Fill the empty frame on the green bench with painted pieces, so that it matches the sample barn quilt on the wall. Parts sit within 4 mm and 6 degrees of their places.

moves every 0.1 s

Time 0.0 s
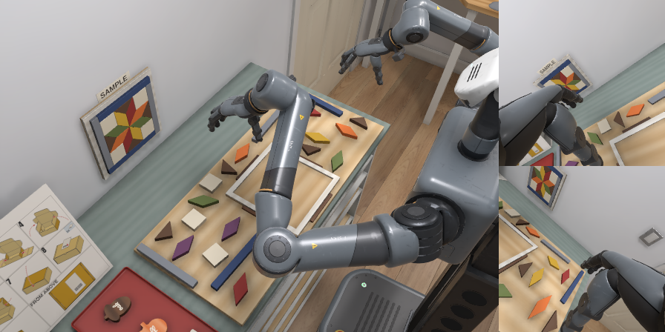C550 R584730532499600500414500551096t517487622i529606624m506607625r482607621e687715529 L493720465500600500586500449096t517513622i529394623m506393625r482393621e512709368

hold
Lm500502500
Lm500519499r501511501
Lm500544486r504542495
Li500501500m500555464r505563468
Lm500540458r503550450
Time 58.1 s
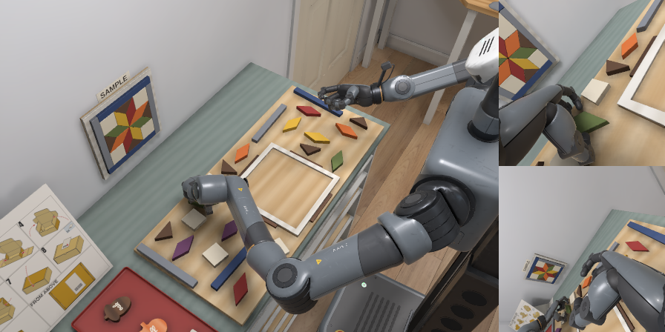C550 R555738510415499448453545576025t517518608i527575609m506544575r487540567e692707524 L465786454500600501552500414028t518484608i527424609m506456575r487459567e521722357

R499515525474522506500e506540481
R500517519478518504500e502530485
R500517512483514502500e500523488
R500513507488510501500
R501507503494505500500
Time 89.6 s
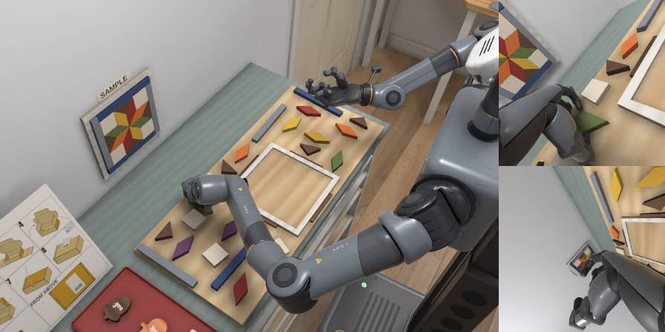C550 R546715510424435493435575515025t517518608i527575609m506544575r487540567e674702537 L465786455500600501552500414028t518484608i527424609m506456575r487459567e521722357

R506499480543489490500e512475495
R507505478545488490500e510473495
R508513477546486488500e507470496
R510519477547484487500e504471495
R512524479548482487500e501472495
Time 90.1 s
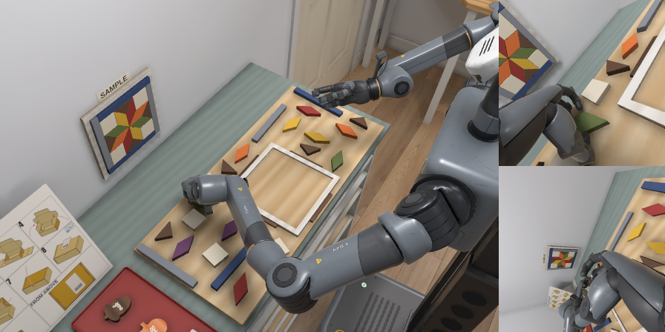C550 R550723496424487436441556558025t517518608i527575609m506544575r487540567e679687534 L465786454500600501552500414028t518484608i527424609m506456575r487459567e521722357

R514529481548481487500e496471497
R515530485547480487500e491470498
R516531488545479488500e488472499
R517530493543478488500e485474499
R517528496540478488500e483477499
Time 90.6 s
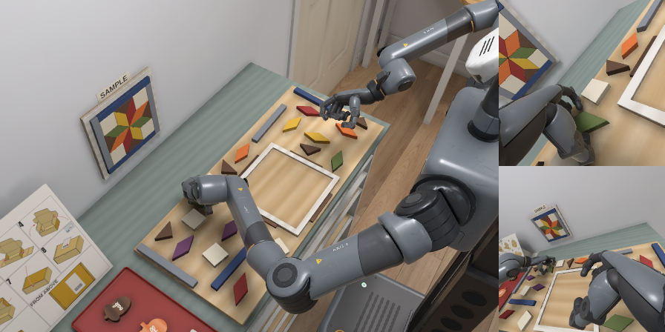C550 R559740490453555431427521566025t517518608i527575609m506544575r487540567e675673533 L465786454500600501552500414028t518484608i527424609m506456575r487459567e521722357

R516524500537478489500e482480500
R513520502535479491500e483484501
R511516503532481492500e482487501
R509512504528482493500e483490501
R506507505525484494500e484492501
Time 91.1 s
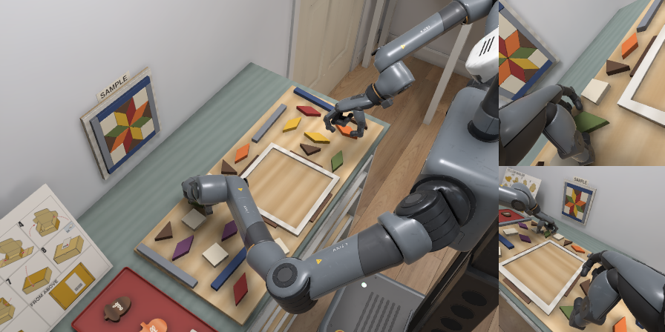C550 R567752493489595472408500538025t517518608i527575609m506544575r487540567e666666533 L465786454500600501552500414028t518484608i527424609m506456575r487459567e521722357

R504505504521486495500e485494501
R502504503518488496500e486495501
R501502503515490497500e489497501
R501501502511492497500
R501500501507494498500
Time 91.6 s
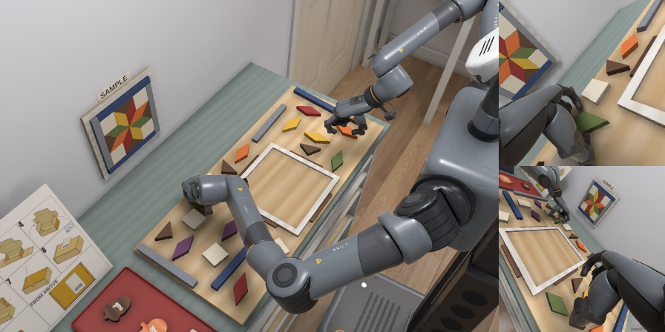C550 R569754495498600497402499521025t517518608i527575609m506544575r487540567e659663534 L465786454500600501552500414028t518484608i527424609m506456575r487459567e521722357

R500499501504497499500
R500500500
hold
hold
hold
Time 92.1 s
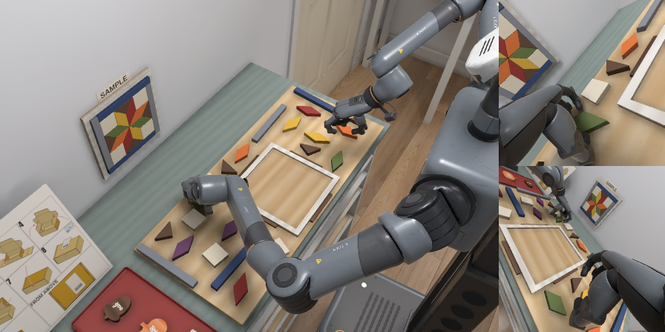C550 R569754495499600501402499518025t517518608i527575609m506544575r487540567e658663534 L465786454500600501552500414028t518484608i527424609m506456575r487459567e521722357

R500507500
R500515500
R500525500e473492498
R500533500e462490496
R500533500e461495496
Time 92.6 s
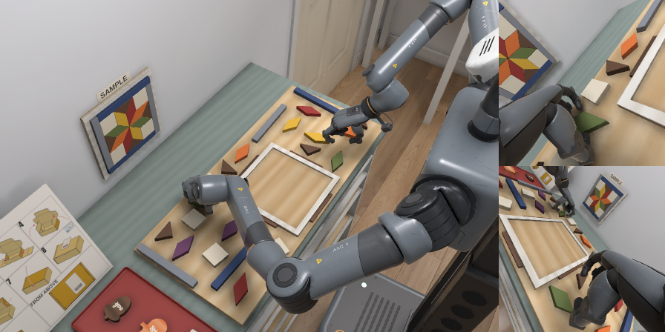C550 R569764495499600501402499518025t517518608i527575609m506544575r487540567e647660533 L465786455500600501552500414028t518484608i527424609m506456575r487459567e521722357

R500529500e469503499
R500519500
R501510499500500501500
R501504499
hold
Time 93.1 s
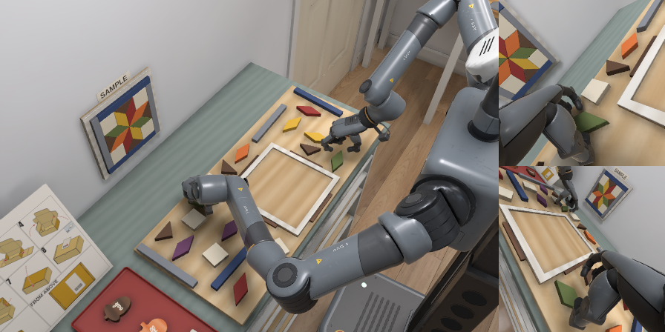C550 R569774495499600501402499518025t517518608i527575609m506544575r487540567e638662533 L465786455500600501552500414028t518484608i527424609m506456575r487459567e521722357

hold
hold
hold
R500493501
R500485501
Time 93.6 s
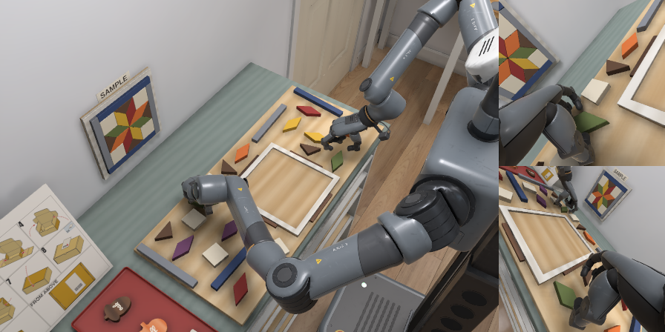C550 R568772496499600501402498518025t517518608i527575609m506544575r487540567e639661533 L465786455500600501552500414028t518484608i527424609m506456575r487459567e521722357

R500475501
R500468500501500500500
R500467500
R501472500
R500481500
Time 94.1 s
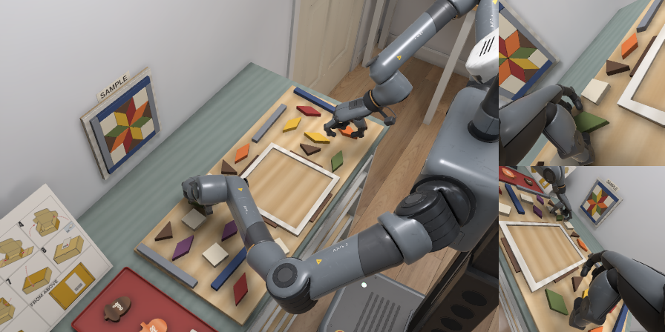C550 R569756495498600502402498518025t517518608i527575609m506544575r487540567e652656531 L465786454500600501552500414028t518484608i527424609m506456575r487459567e521722357

R500490500
R500496500
hold
hold
R500500500
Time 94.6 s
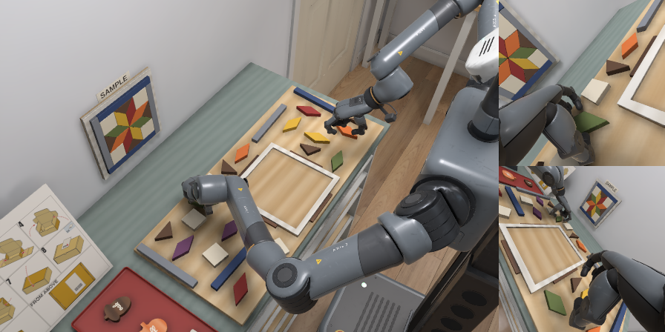C550 R569755495498600502402498518025t517518608i527575609m506544575r487540567e655656531 L465786454500600501552500414028t518484608i527424609m506456575r487459567e521722357

R500500499497502500500
R500499498492506501500
R500498497484512502500
R498495495475518504500e520512503
R495491493467524506500e524515503
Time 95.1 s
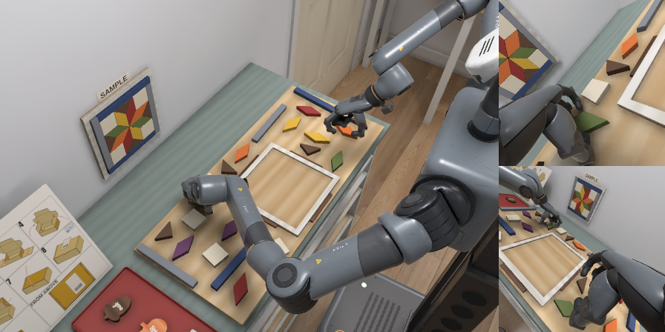C550 R568753493491596474408502538025t517518608i527575609m506544575r487540567e660660532 L465786454500600501552500414028t518484608i527424609m506456575r487459567e521722357

R490485493459529507500e529521503
R485478496451533510500e532528501
R479469502445536513500e533535501
R476464511439538514500e531541501
R477463524435539515500e529547500
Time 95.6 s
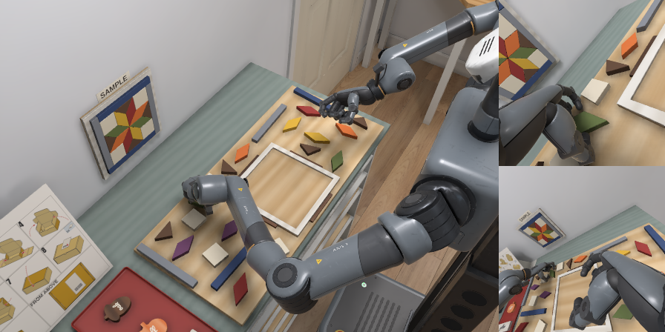C550 R556736493439531427441544568025t517518608i527575609m506544575r487540567e676676533 L465786454500600501552500414028t518484608i527424609m506456575r487459567e521722357

R479465536433539517500e524552497
R484473544433538517500e518553496
R491486548434535517500e512555493
R496502549437532515500e507552492
R500515542442529514500e501549492
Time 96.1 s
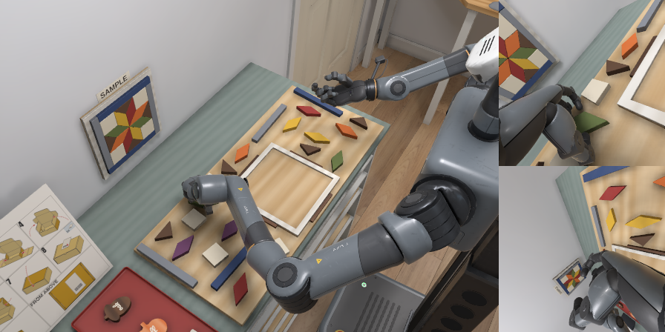C550 R550726519414450498450585516025t517518608i527575609m506544575r487540567e685704530 L465786455500600501552500414028t518484608i527424609m506456575r487459567e521722357

R503525533449525511500e497543491
R504530523457521508500e495535492
R503529514465517506500e493529493
R502524507474512504500e494521495
R501516503484507502500e496512497
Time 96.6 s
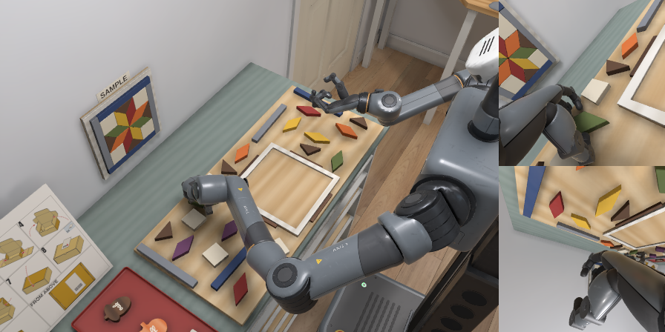C550 R552740530429458556438576479025t517518608i527575609m506544575r487540567e683722526 L465786454500600501552500414028t518484608i527424609m506456575r487459567e521722357

R501508501493503501500e498505499
R501502500498501500500e499501500
hold
hold
hold
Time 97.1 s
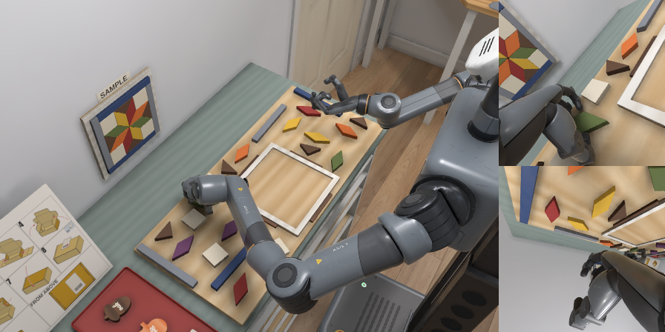C550 R552741530430459559437575477025t517518608i527575609m506544575r487540567e682723526 L465786454500600501552500414028t518484608i527424609m506456575r487459567e521722357

R500499500501500500500
R500496500504498499500
R500490499510496498500e504492501
R500484498517493497500e506488501
R501478495524490496500e508482502
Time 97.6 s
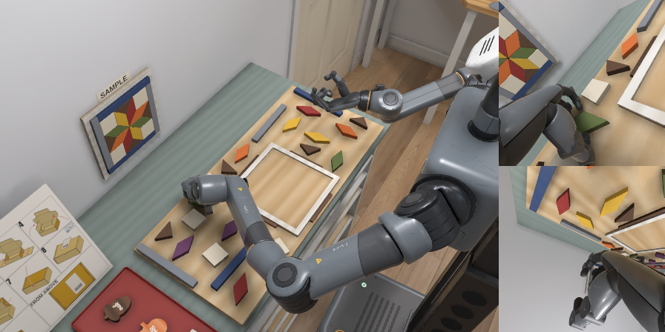C550 R552737530426454549441579485025t517518608i527575609m506544575r487540567e683720526 L465786454500600501552500414028t518484608i527424609m506456575r487459567e521722357

R501475491530487494500e509475504
R500475485537484492500e508472504
R500479477543480490500e507467504
R501485469548477489500e503462505
R502493463551475487500e499462505
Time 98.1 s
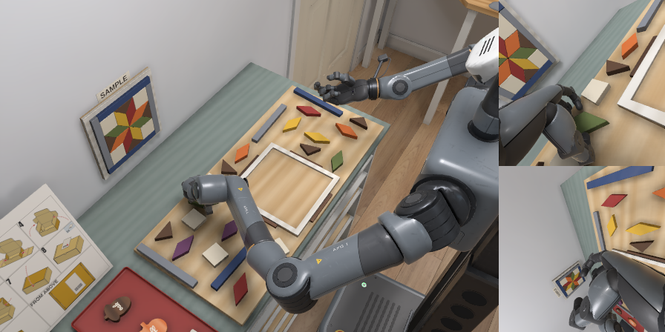C550 R552725515411459478454582534025t517518608i527575609m506544575r487540567e687703529 L465786455500600501552500414028t518484608i527424609m506456575r487459567e521722357

R505503460555472485500
R509514459557469484500
R513524463557468484500e486460504
R516529469556467485500e480461505
R519531475555465485500e477462505
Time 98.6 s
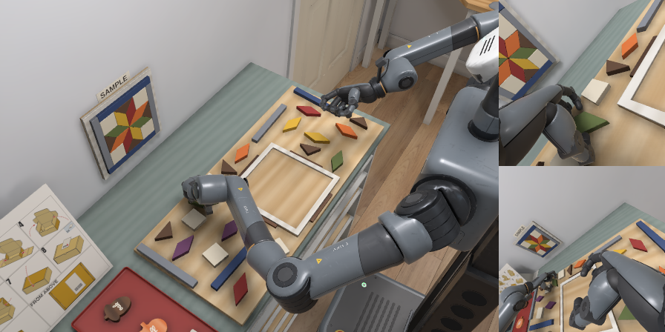C550 R559739495442540429440537571025t517518608i527575609m506544575r487540567e682681531 L465786454500600501552500414028t518484608i527424609m506456575r487459567e521722357

R519531482553465485500e473467505
R517527491549466487500
R515522498544469489500e471476503
R511516501539472492500e473482502
R507512502534475493500e475486503
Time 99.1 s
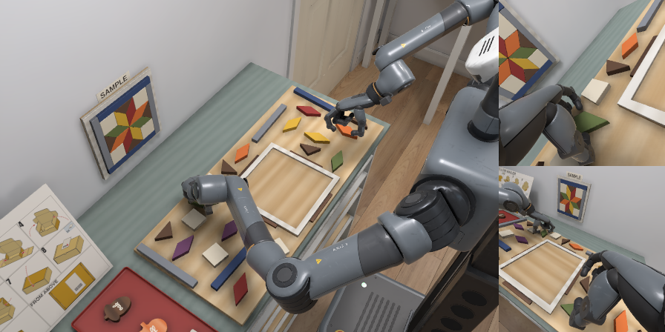C550 R568753493489595470409503542025t517518608i527575609m506544575r487540567e668667533 L465786454500600501552500414028t518484608i527424609m506456575r487459567e521722357

R503506503529478495500e477489501
R501503502523483496500e481492501
R499500501516488498500
R499500501510492499500
hold
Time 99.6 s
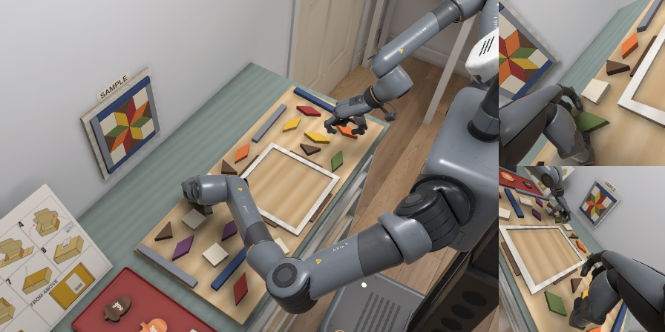C550 R569754495498600501402498518025t517518608i527575609m506544575r487540567e658663534 L465786454500600501552500414028t518484608i527424609m506456575r487459567e521722357

hold
R501501500500500500500
R500507500
R500515499
R500525500e472491498
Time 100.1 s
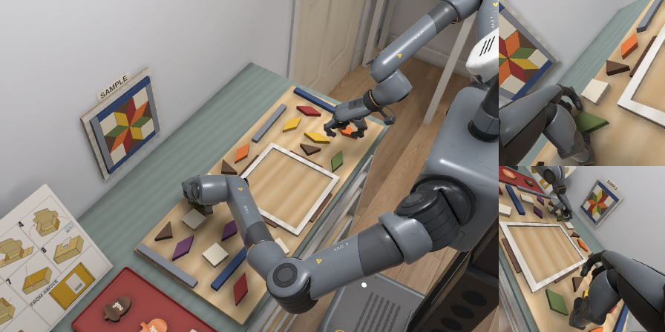C550 R569759495498600501402498518025t517518608i527575609m506544575r487540567e655662534 L465786454500600501552500414028t518484608i527424609m506456575r487459567e521722357

R500533500e461489496
R500533500e461494496
R500529500
R500519500
R501510499
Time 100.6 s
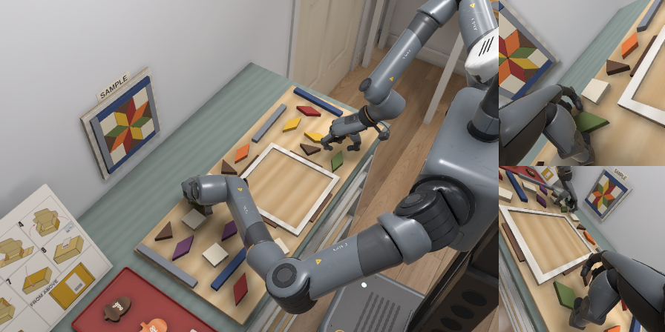C550 R568773495499600501402499518025t517518608i527575609m506544575r487540567e638661533 L465786454500600501552500414028t518484608i527424609m506456575r487459567e521722357

R501504500
hold
hold
hold
hold
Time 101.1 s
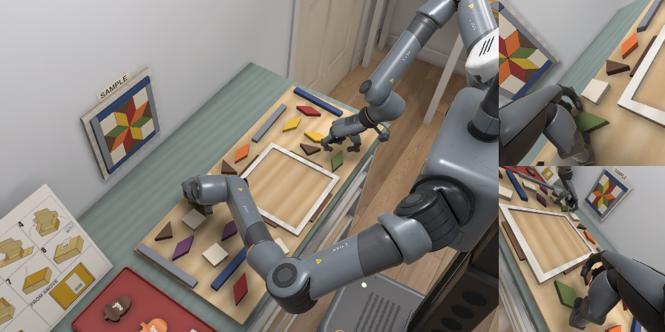C550 R569774495499600501402498518025t517518608i527575609m506544575r487540567e638662533 L465786454500600501552500414028t518484608i527424609m506456575r487459567e521722357

R500493500
R500485500
R501475500
R501468500
R500467500
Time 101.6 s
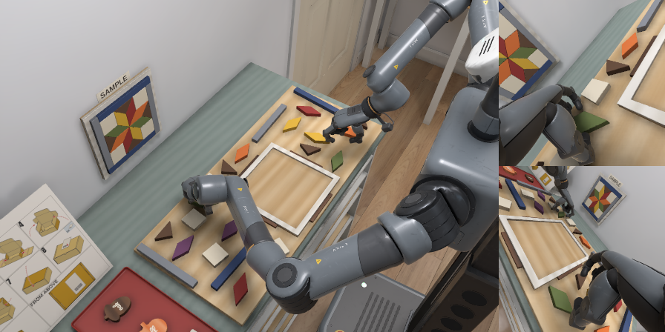C550 R569762495498600501402498518025t517518608i527575609m506544575r487540567e646657532 L465786454500600501552500414028t518484608i527424609m506456575r487459567e521722357

R500472500e526498498
R499481500e519502500
R500490500
R500496500
hold
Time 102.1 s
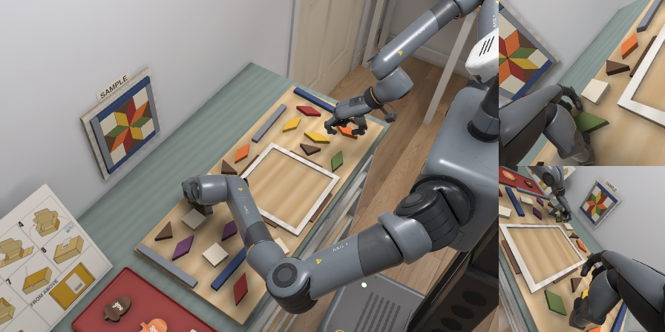C550 R569755495498600501402498518025t517518608i527575609m506544575r487540567e655657531 L465786455500600501552500414028t518484608i527424609m506456575r487459567e521722357

hold
hold
R500499499499501500500
R499499498496503501500
R498497496491505502500e506502501
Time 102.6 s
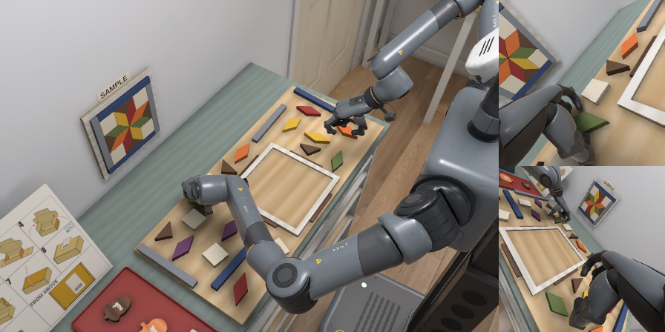C550 R568754495498600499402498520025t517518608i527575609m506544575r487540567e655658531 L465786454500600501552500414028t518484608i527424609m506456575r487459567e521722357

R497496494486507503500e510503501
R496493492482510505500e513505501
R494489490477513506500e516508501
R491484487471515508500e519510501
R487479487466517510500e520514502
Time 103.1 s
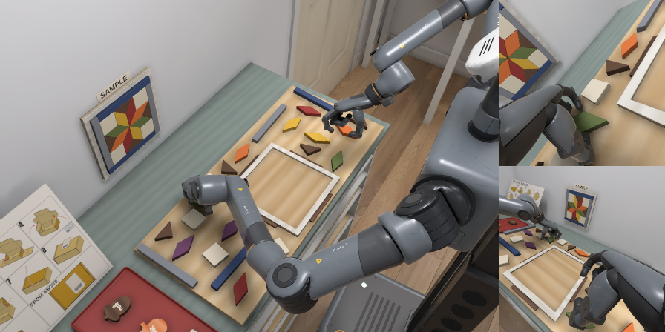C550 R564748488481589458409500543025t517518608i527575609m506544575r487540567e663661532 L465786454500600501552500414028t518484608i527424609m506456575r487459567e521722357

R485472487461519511500e522518503
R482463490457520512500e522521503
R480455494452520514500e521525503
R480449501447520516500e519529504
R482444509444519518500e517533504
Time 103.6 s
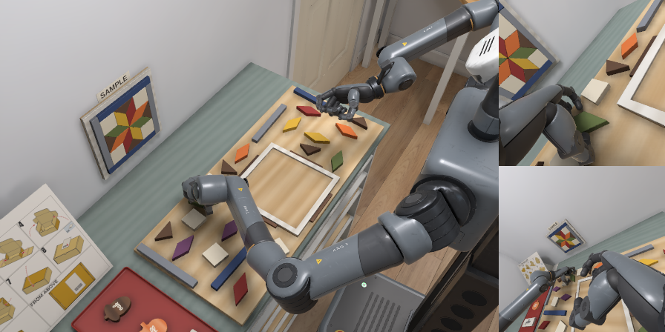C550 R553723484442521421426527562025t517518608i527575609m506544575r487540567e674672533 L465786454500600501552500414028t518484608i527424609m506456575r487459567e521722357

R485440517440517520500e512537505
R490444529437516520500e509541505
R495450537436514521500e502544505
R500461543435512522500e497545505 Le500500500
R504475546435510522500e490545505
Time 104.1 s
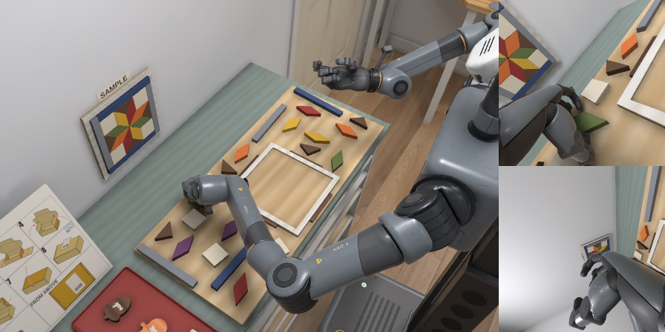C550 R550693504439425475421554529025t517518608i527575609m506544575r487540567e676693536 L465786455500600501552500414028t518484608i527424609m506456575r487459567e521722357

R506491546437508521500e485545503
R506506541439507521500e479543504
R505520533442507520500e473540504
R503531523446506517500e469535502
R502539512451506515500e467531501
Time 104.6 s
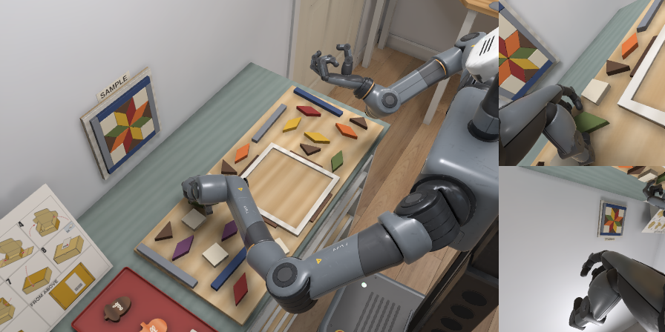C550 R553702524471431567405530490025t517518608i527575609m506544575r487540567e665714538 L465786455500600501552500414028t518484608i527424609m506456575r487459567e521722357

R502543502456506513500e465527500
R502543493461506511500e464522499
R502541487466506509500e464518498
R503538482472506506500e466514498
R504533480477506504500e468511497
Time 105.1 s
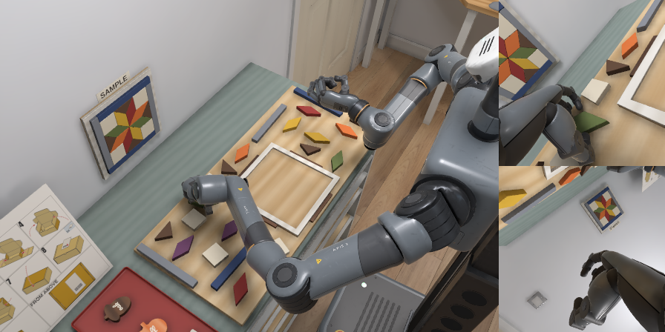C550 R555726519489481598401505490025t517518608i527575609m506544575r487540567e646724538 L465786454500600501552500414028t518484608i527424609m506456575r487459567e521722357

R505528481481505503500e472507497
R506523482485505503500e475505498
R507518484489504502500e478504497
R506514487492503501500e483503497
R504509491494502501500e488501497
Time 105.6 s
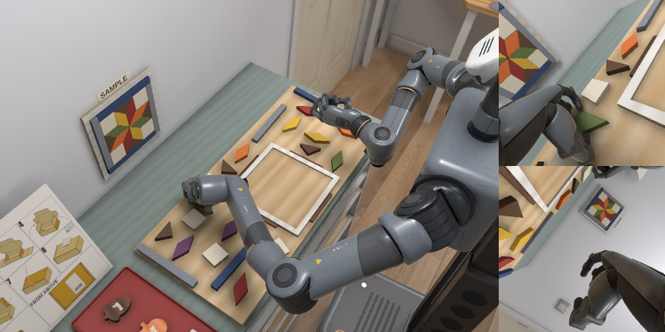C550 R558737511496502600400499496025t517518608i527575609m506544575r487540567e634727536 L465786454500600501552500414028t518484608i527424609m506456575r487459567e521722357

R502505495497502501500e492501498
R501502498499501500500e496501499
R501501499e499500500
hold
hold
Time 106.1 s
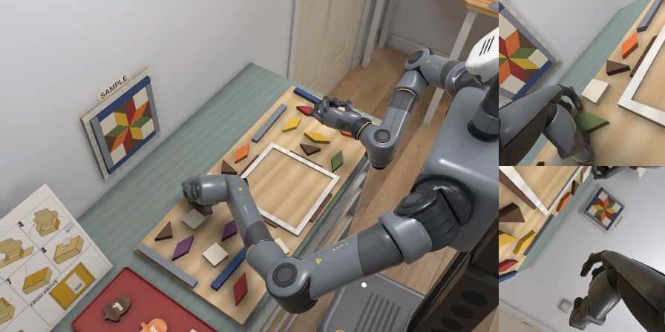C550 R559738510497504600400499497025t517518608i527575609m506544575r487540567e632727536 L465786454500600501552500414028t518484608i527424609m506456575r487459567e521722357

hold
R499500500499500500500
R497502499498499499500e497498501
R494505496495498499500e491493502
R491508494492498498500e486488503
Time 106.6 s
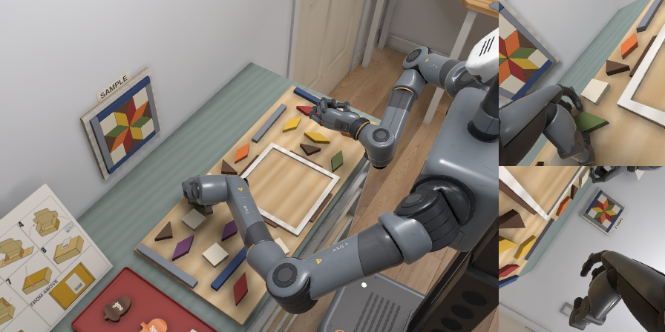C550 R557740509496509599400499496025t517518608i527575609m506544575r487540567e630726536 L465786455500600501552500414028t518484608i527424609m506456575r487459567e521722357

R489511492490498497500e481483504
R489513491488498496500e478479504
R490515490487499494500e475474504
R493517491486501493500e474468504
R498517494487503492500e475463503
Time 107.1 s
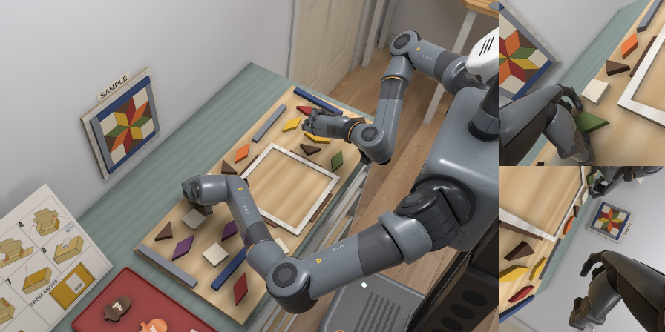C550 R552749504497531595400508494025t517518608i527575609m506544575r487540567e617714538 L465786454500600501552500414028t518484608i527424609m506456575r487459567e521722357

R504515498489506492500e477462501
R509513502491509492500e479461499
R513510505493511492500e481460497
R516507509496513492500e484459496
R518503512498514494500e487462495
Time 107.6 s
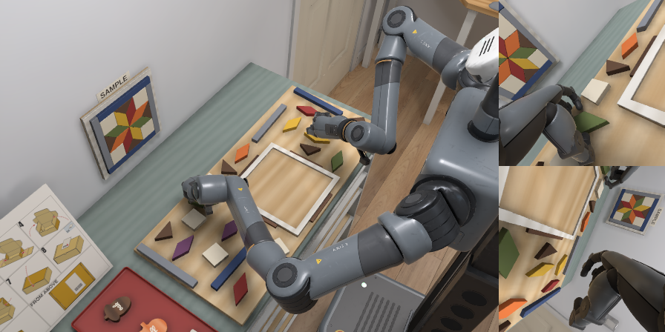C550 R559755507519541589403521511025t517518608i527575609m506544575r487540567e606693537 L465786454500600501552500414028t518484608i527424609m506456575r487459567e521722357

R518500512499514495500e491467495
R517498512500513497500e493473493
R514498510501510498500e495481494
R509498507501507498500e498487498
R504499503e499493499
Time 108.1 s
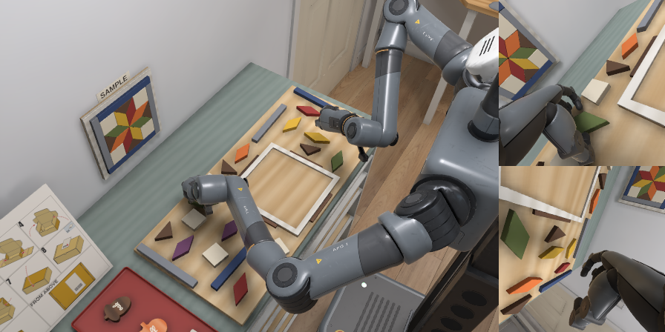C550 R567754512537539584408525529025t517518608i527575609m506544575r487540567e603680535 L465786454500600501552500414028t518484608i527424609m506456575r487459567e521722357

hold
hold
R500499500
hold
R500500499
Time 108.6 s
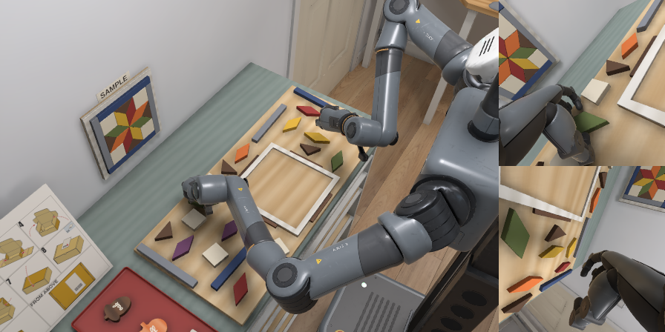C550 R567754512537539584408525529025t517518608i527575609m506544575r487540567e603679535 L465786454500600501552500414028t518484608i527424609m506456575r487459567e521722357

R497502496499499500500
R492504490497496500500e498510500
R486506482495492500500e499519503
R481507475493488501500e499526502
R476507470492486502500e498533501
